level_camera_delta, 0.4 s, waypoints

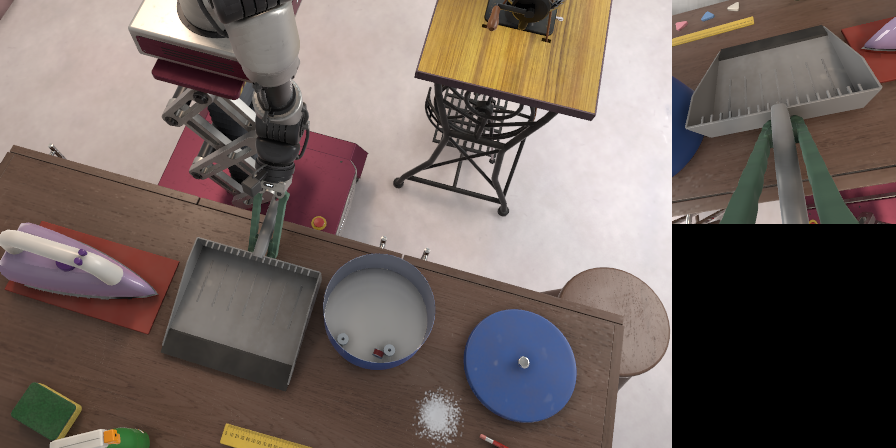R -136 997 358, -18 77 -62, -96 1 28, 17. Camera 1038, 0 92 38, 100 0 0

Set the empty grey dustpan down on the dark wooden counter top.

R500514500501500500531
